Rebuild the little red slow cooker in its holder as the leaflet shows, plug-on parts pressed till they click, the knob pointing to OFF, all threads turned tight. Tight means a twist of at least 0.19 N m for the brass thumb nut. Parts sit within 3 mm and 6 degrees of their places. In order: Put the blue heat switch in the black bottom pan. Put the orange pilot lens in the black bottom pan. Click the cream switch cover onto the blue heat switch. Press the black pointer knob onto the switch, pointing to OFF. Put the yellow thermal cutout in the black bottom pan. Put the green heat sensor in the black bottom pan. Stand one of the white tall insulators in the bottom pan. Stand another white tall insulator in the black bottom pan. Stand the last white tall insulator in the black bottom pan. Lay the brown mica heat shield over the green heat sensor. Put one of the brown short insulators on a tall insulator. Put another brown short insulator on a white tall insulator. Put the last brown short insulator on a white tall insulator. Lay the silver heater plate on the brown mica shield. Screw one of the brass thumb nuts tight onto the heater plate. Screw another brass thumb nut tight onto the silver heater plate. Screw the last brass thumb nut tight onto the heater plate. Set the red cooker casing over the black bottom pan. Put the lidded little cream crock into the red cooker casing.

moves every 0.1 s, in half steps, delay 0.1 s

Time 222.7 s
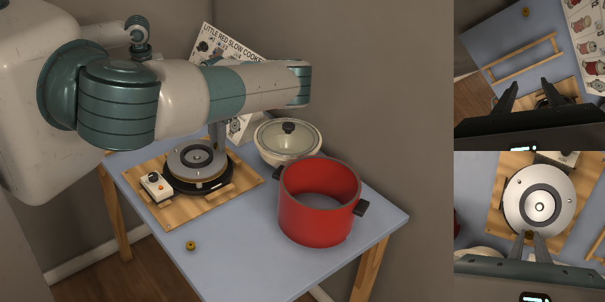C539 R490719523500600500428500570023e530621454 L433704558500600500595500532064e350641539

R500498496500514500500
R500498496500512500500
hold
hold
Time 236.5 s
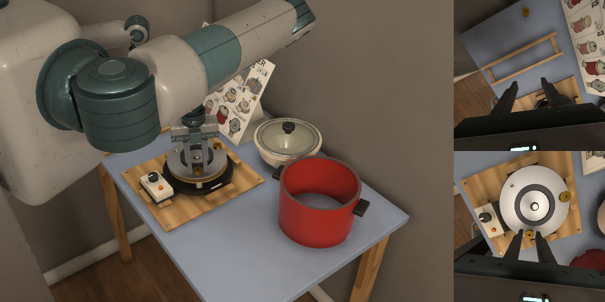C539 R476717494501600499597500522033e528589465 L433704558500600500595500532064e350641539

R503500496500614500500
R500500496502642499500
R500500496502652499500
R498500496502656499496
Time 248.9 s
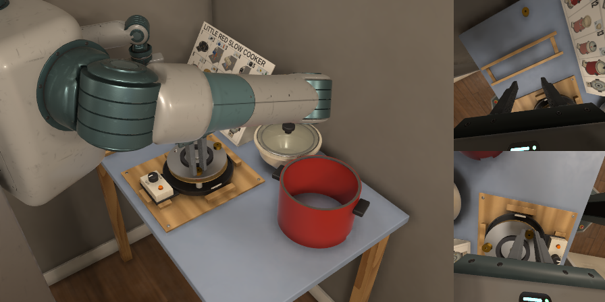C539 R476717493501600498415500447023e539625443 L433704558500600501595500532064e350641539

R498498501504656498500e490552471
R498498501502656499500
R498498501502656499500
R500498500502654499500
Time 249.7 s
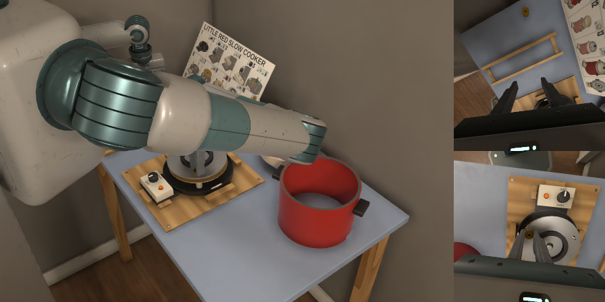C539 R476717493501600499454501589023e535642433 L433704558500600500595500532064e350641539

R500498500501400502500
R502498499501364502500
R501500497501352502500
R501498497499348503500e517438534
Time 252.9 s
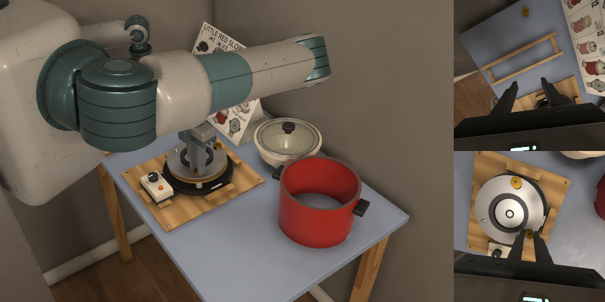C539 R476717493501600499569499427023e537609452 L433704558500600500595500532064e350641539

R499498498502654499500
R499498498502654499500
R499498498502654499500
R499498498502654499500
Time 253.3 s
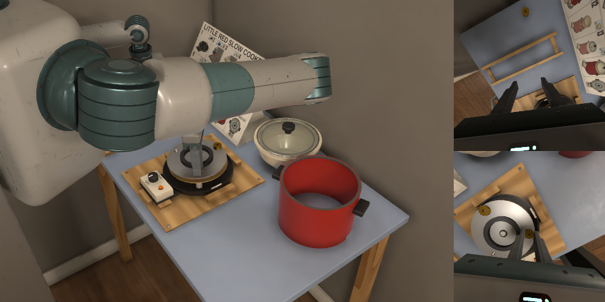C539 R476717493501600499483499402023e539616448 L433704558500600500595500532064e350641539

R499498498502654499500e499550471
R499498498502654499500
R499498498502654499500
R499498498502652499500
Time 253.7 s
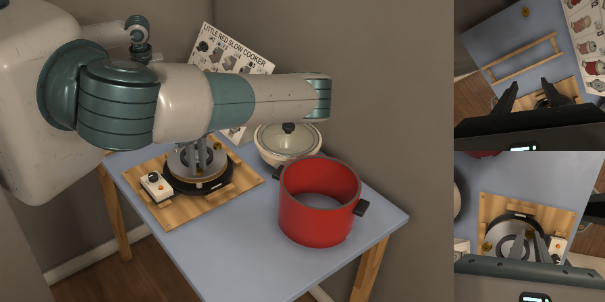C539 R476717493500600499416500446023e539624443 L433704558500600501595500532064e350641539

R499498498501652497500
R499498498501638497500
R499500498502562499500e494520492
R499502498502474499510
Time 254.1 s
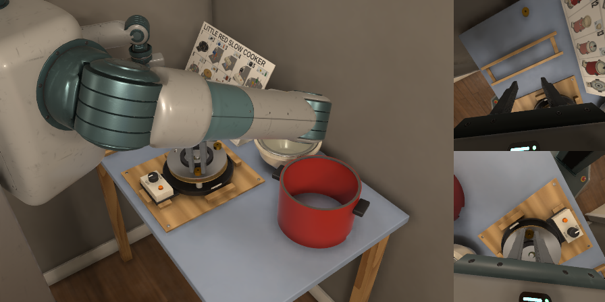C539 R476717493500600499403501524023e538633438 L433704558500600500595500532064e350641539

R499504498501402502506
R499506498500366500500
R501504497498352501500
R501504497498362501500
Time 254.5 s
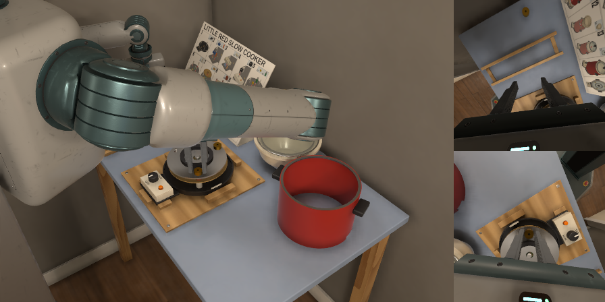C539 R476718493501600499400501496029e538630440 L433704558500600500595500532064e350641539

R501502497499438503500e501476515
R501500497501528502490
R501498497500600500500
R501498497502636499500
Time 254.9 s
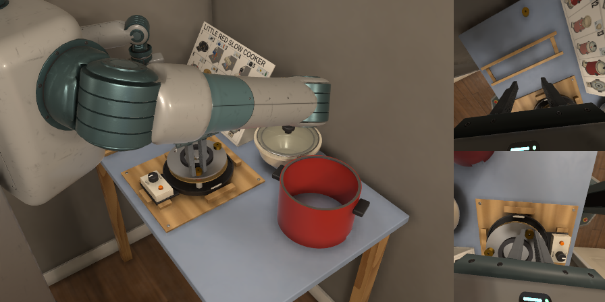C539 R476719493501600499412500453023e538625443 L433704558500600500595500532064e350641539

R501498497502648499500
R498498496502644499500
R498498496502608499500
hold
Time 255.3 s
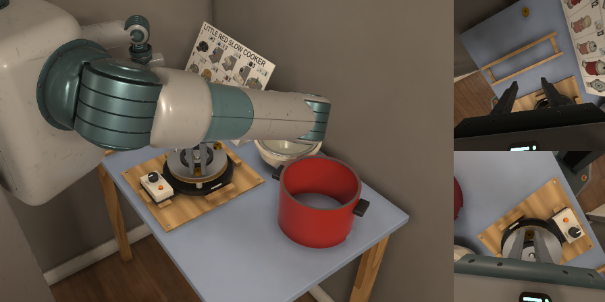C539 R476719493500600499403501525023e537634438 L433704558500600500595500532064e350641539

hold
hold
hold
hold
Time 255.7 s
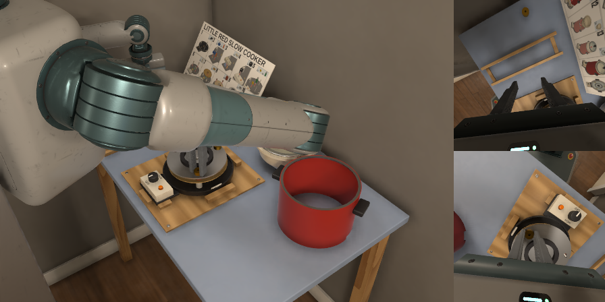C539 R476719493501600500413501550023e537637436 L433704558500600501595500532064e350641539

R498498496498454501510e504476516
R498498496498408501506
R502498499498370501500
R501498497498354501500
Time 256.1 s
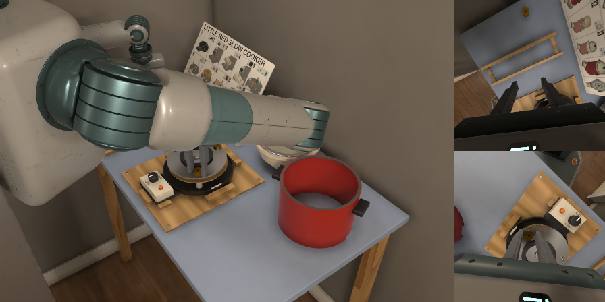C539 R476719493500600499406501534029e537634438 L433704558500600501595500532064e350641539

R502498499499348503500
R501498497499362503500e506448529
R501498497501438502500
R501498497500528500487
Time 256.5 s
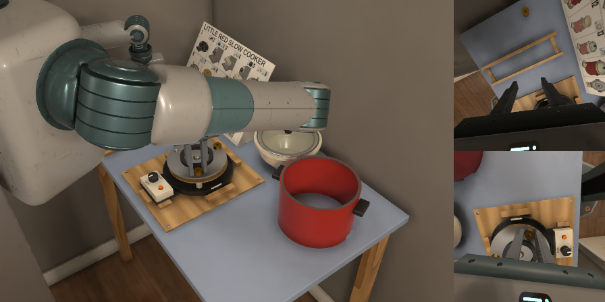C539 R476719493501600499409500458029e538626442 L433704558500600500595500532064e350641539

R500498496500600500500
R501498497502634499500
R500498496502648499500e493550472
R498498496502638499500
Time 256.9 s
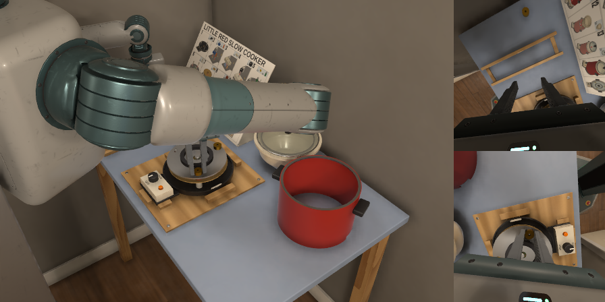C539 R476719493500600499401500485024e538629441 L433704558500600500595500532064e350641539

R498498496500562500500
R498498496500474500510
R498498496500402500505
R499498498500366500500
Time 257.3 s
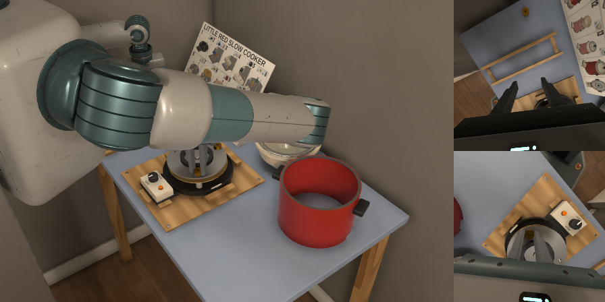C539 R476719493500600499406501533024e537633438 L433704558500600501595500532064e350641539

R502498499498352501500
R501498497498362501500e505446531
R501498497498438501500
R501498497500528500487
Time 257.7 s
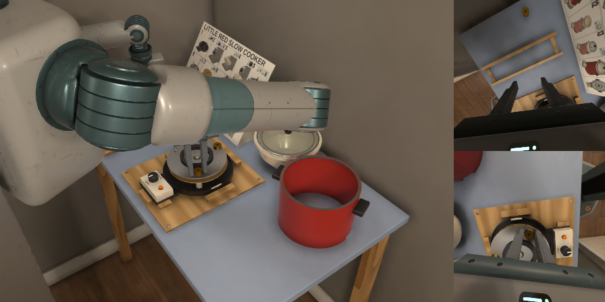C539 R476719493501600499406501467029e538626443 L433704558500600501595500532064e350641539

R501498497500600500500
R501498497502636499500
R500498496502648499500
R500498496502636499500
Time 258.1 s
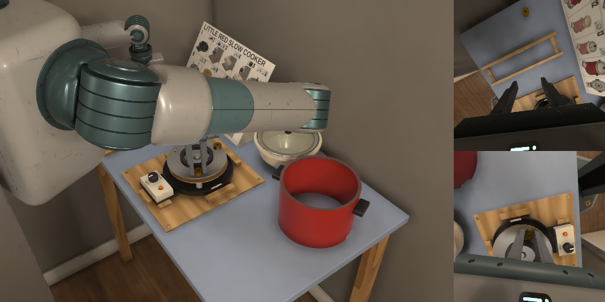C539 R476719493501600499401500485025e538629441 L433704558500600500595500532064e350641539

R498498496502562499500e495518491
R498498496500474500510
R498498496500402500505
R499498498498366501500
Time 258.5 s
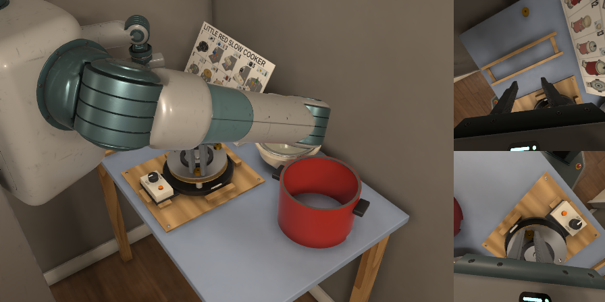C539 R476719493500600499404501529035e537634438 L433704558500600501595500532064e350641539

R502498499498352501500
R502498499499362503500
R501498497501438502500
R500498496500528500486e500506496
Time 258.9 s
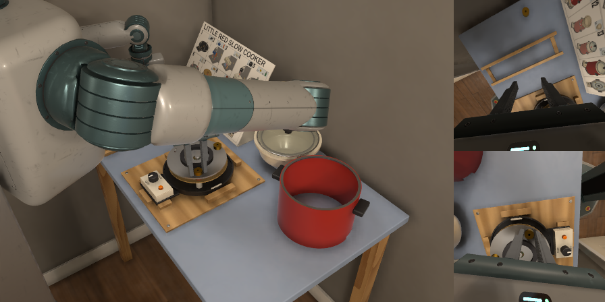C539 R476719493501600499409500458030e538626443 L433704558500600500595500532064e350641539

R500498496500600500500
R500498496502634499500
R500498496502648499500
R500498496501638497500
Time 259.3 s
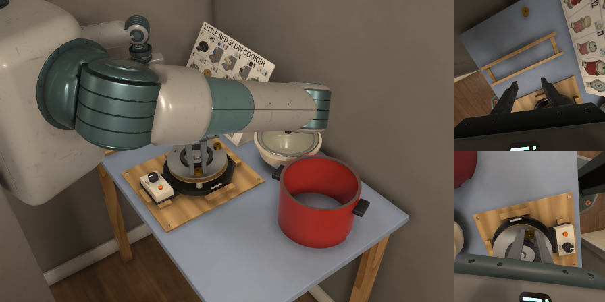C539 R476719494500600499401500485025e538629441 L433704558500600500595500532064e350641539

R500498496500564500500e494520492
R498498496500474500510
R498498496498402501505
R498498496498366501500
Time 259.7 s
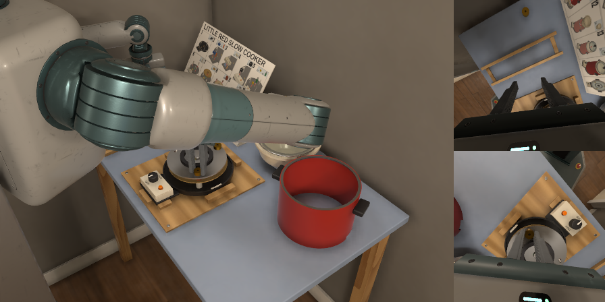C539 R476719493500600499404501529025e537633438 L433704558500600501595500532064e350641539

R502496499498352501500
R501498497499364503500
R501498497501438502500e503474514
R501498497500528500487
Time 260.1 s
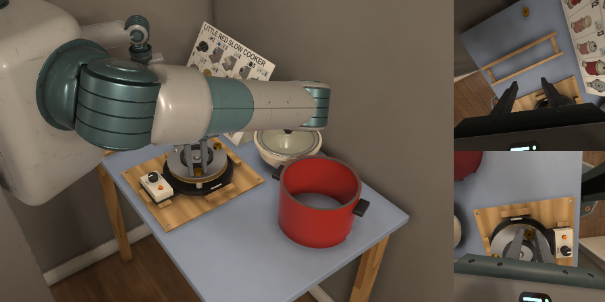C539 R476719493501600499409500458030e538626443 L433704558500600500595500532064e350641539

R501498497502598499500
R501498497502634499500
R501498497502648499500
R501498497501638497500
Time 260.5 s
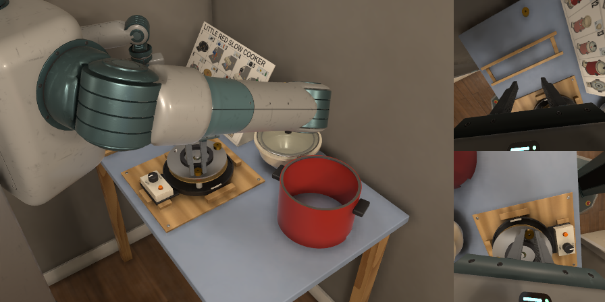C539 R476719493500600499401500485025e538629441 L433704558500600500595500532064e350641539

R499498498500562500490
R499496498500474500510e501486511
R499496498500402500505
R499498498500366500500
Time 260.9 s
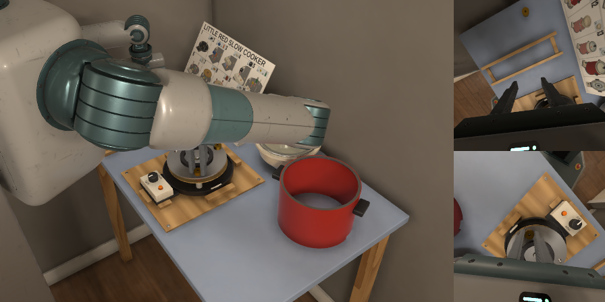C539 R476719493500600499404500529029e537634438 L433704558500600501595500532064e350641539

R501498497500352500500
R501498497498362501500
R501498497498438501500e501474515
R500498496500528500487
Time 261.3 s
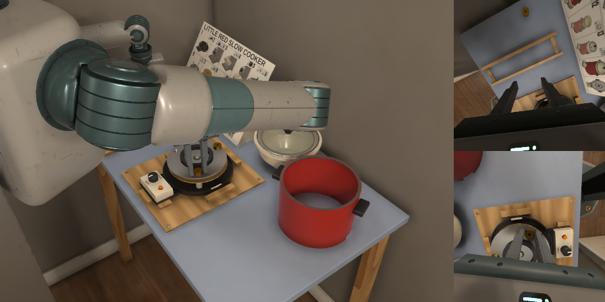C539 R476719493501600499406501467029e538626443 L433704558500600500595500532064e350641539

R500498496500600500500
R501498497502634499500
R500498496502648499500
R500498496502638499500e491546473
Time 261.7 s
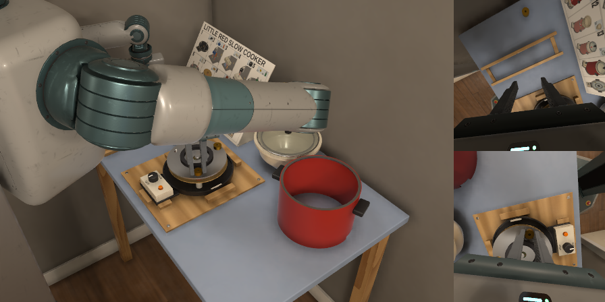C539 R476719493501600499403500475024e538629441 L433704558500600500595500532064e350641539

R500498496500564500490
R498498496500480500510
R498498496500434500505
R499498498500428500500
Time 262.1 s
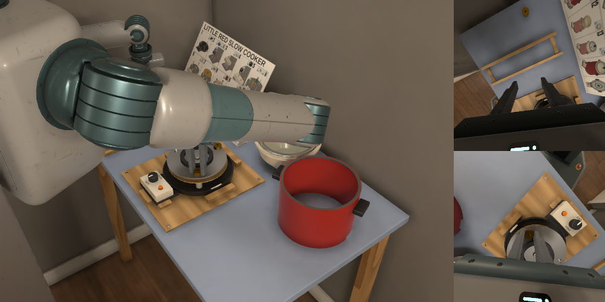C539 R476719493500600499404501529033e537633438 L433704558500600501595500532064e350641539

R502498499500438500500
R501498497498444501500
R501498497500448500500
R501498497500444500500
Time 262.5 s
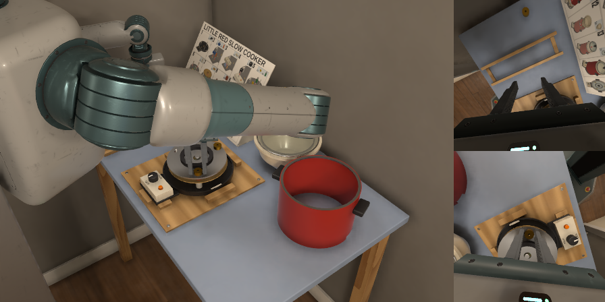C539 R476719493501600499400501493029e538630440 L433704558500600500595500532064e350641539

R499498498501418502500
R499498498499404503500
R501498497498456501500e502480513
R500498496500534500487
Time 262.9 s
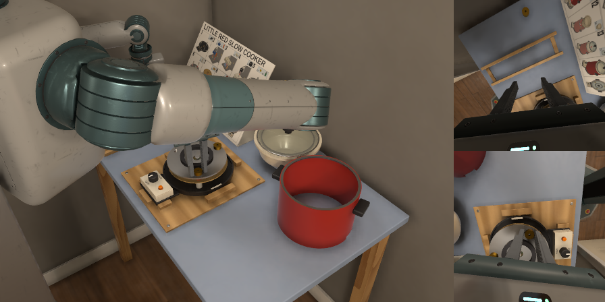C539 R476719493501600499410500455029e538626442 L433704558500600501595500532064e350641539

R501498497502602499500
R501498497502636499500
R501498497502650499500e492552471
R501498497502646499500
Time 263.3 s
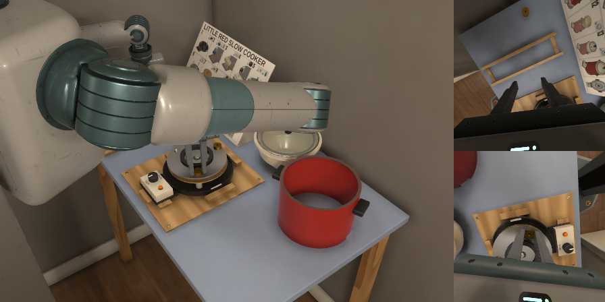C539 R476719493501600499401500484025e538629441 L433704558500600500595500532064e350641539

R500498496500608500500
R499498498500564500500
R499498498500484500500
hold
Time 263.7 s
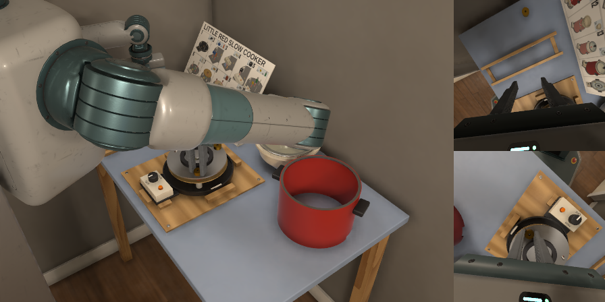C539 R476718493500600499411501546025e537635437 L433704558500600501595500532064e350641539

hold
R499498498500488500490
hold
hold
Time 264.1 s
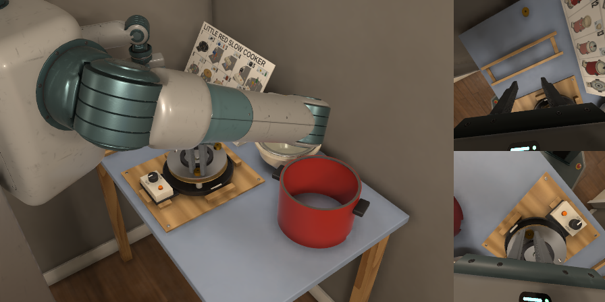C539 R476718493501600499406501533023e537634438 L433704558500600500595500532064e350641539

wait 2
R501498497500506500500
R501498497500510500500
R499498498500516500500
R499498498500518500500
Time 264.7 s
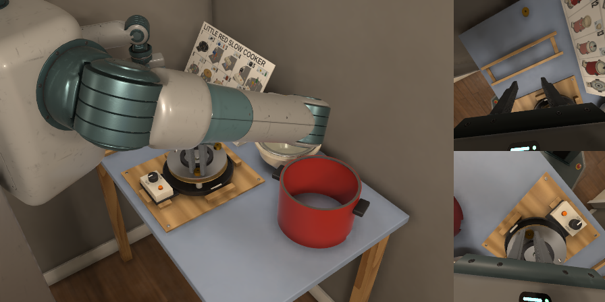C539 R476718493501600499406501534023e537634438 L433704558500600500595500532064e350641539

hold
R499498498500510500500
hold
hold
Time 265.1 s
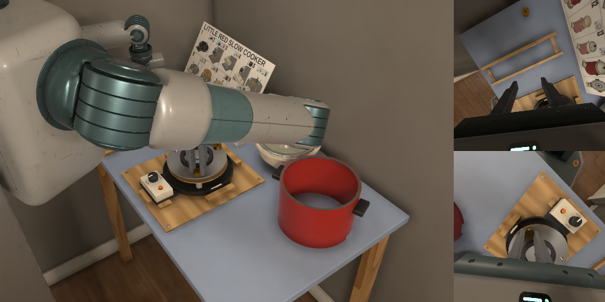C539 R476718493501600499408501539023e537634438 L433704558500600501595500532064e350641539

R498498496500504500510
R498498496502504499508
hold
R501490497
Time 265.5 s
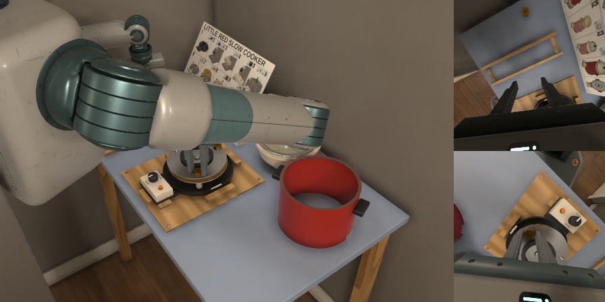C539 R476718493501600499409501540031e537635438 L433704558500600501595500532064e350641539

R503478496
R502466499
R501460497
R499468498
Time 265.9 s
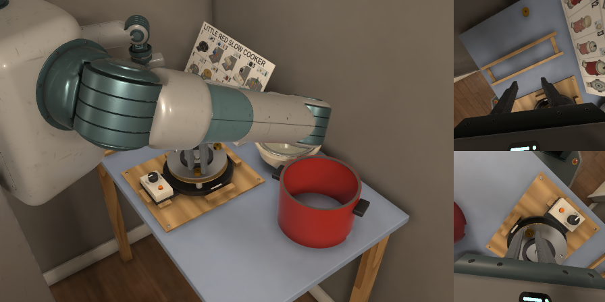C539 R476715493501600500409501541031e538634438 L433704558500600500595500532064e350641539

R501478497
hold
hold
hold
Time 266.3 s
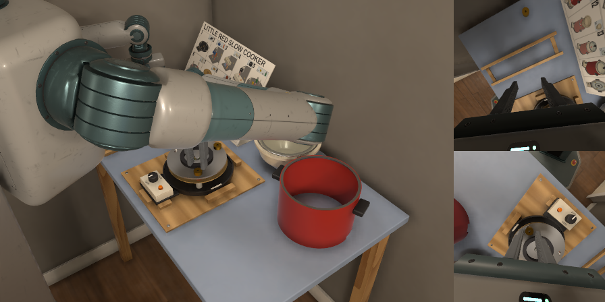C539 R476712493501600500409501541031e538632438 L433704558500600500595500532064e350641539

hold
L501500497
Re502500504 L501506497e504508500
Re505504504 L501514497e504518500
R499496498e507512505 L499526498e504530500
Re508518507 L499534498e504538500
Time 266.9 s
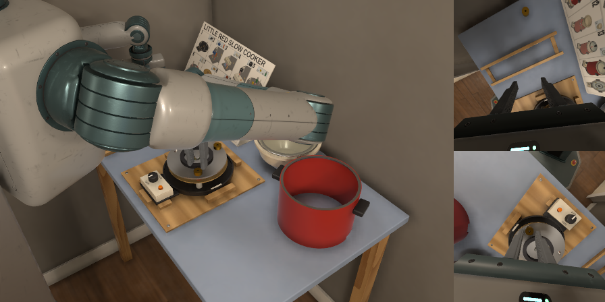C539 R476712493501600500409501541031e539632438 L433705558500600501595500532064e350642539

Re508522507 L499542498e505546502
Re511524508 L501546497e505550502
R501498497e511524508 L501550497e505554502
Re509526509 L501550497e504554500
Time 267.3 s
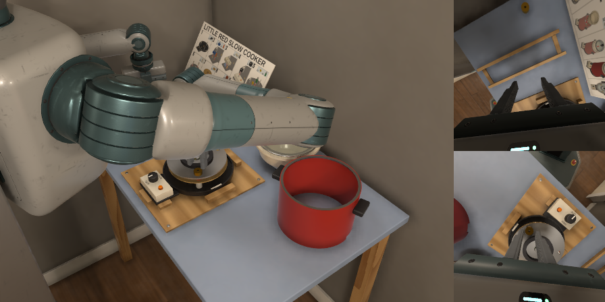C539 R476712493501600500409501541031e540635439 L433711558500600500595500532064e350648539

Re508524507 L501548497e504552500
Re506522508 L501542497e504546500
Re505518506 L498536496e504540500
R500500496e505514504 L498528496e503530501
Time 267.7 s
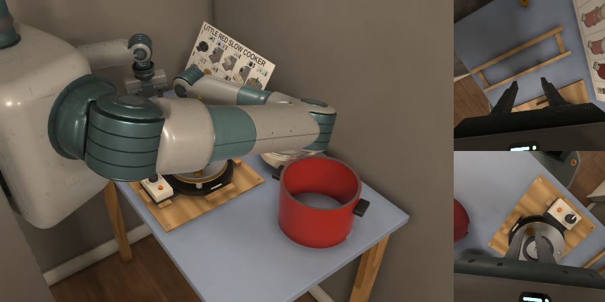C539 R476712493501600500409501541031e541639440 L433720558500600500595500532064e350656539

Le503520501
hold
hold
hold
